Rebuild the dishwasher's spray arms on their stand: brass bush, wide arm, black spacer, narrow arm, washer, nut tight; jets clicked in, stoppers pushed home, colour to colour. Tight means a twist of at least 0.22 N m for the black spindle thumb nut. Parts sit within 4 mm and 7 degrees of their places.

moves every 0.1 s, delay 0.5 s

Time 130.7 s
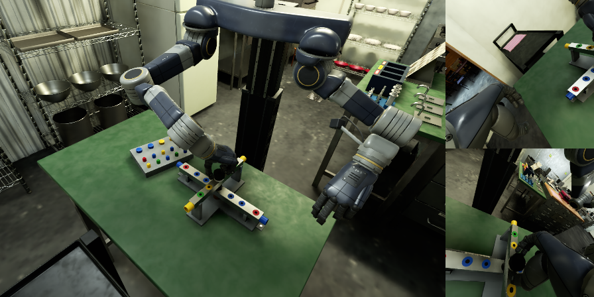C540 R508635382500600500573500568042t515518624i524575626m506575625r490540566l478539559e448583420 L572615335499600500575500566037t515479625i523428625m506427625r490460566l479461560e638598402

R499499501500494501500
R500499501
hold
hold
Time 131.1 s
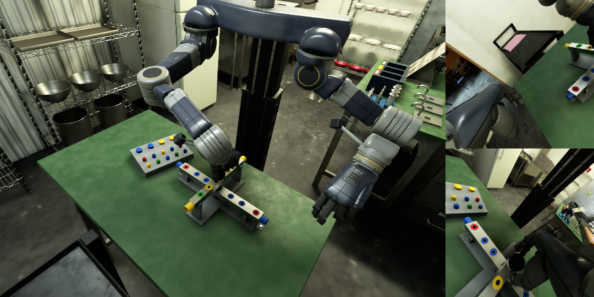C540 R508635382501600500523500597042t515518624i524575626m506575625r490540566l478539560e460579414 L572615335499600500575500566037t515479625i523428625m506427625r490460566l479461560e638598402

R499500502500501500500t500504500i500494499m501496500
R499500502500503500500
R500499501500504500500t500504500i500495500m500496500
R500499501500506499500t500499500i500496500m500496500
R500499502499514499500i500501500m500496500
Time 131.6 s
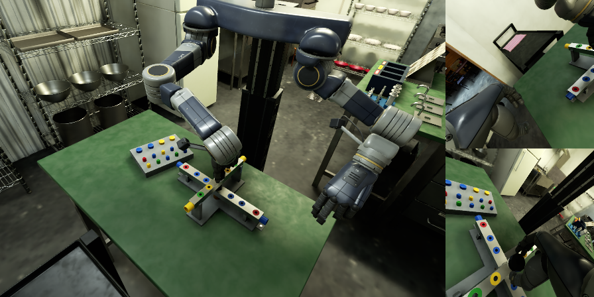C540 R508635382500600500514500599042t515518624i524575626m506575625r490540566l478539560e461577413 L572615335499600500575500566037t515479625i523428625m506427625r490460566l479461560e638598402

R499500502499523500500t500501500i499499500m500501500
R499500501500534500500t501511498i499496499m500498499r500500499l501500499e474506512
R499499501500542500500t502519496i499491498m499493497r500500497l501500497
R499499502500546500500t502523494i499488497m499489496e462508523
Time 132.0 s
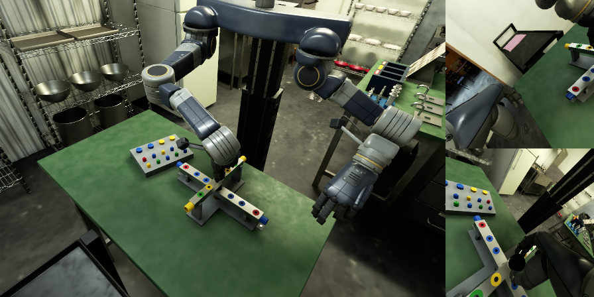C540 R508635381500600500519500598035t515521624i524570625m506571625r490540566l478539560e460578413 L572615335499600500575500566037t515479625i523428625m506427625r490460566l479461560e638598402

R500499502500547500500t503521495m499489496r500500497l501500497
R500499502500546500500i498488497m500488497r500500497l501500498
R500499501499546499500r500500497l500500498e467503530
R499499501499547500500t503521494r500500497l500500498
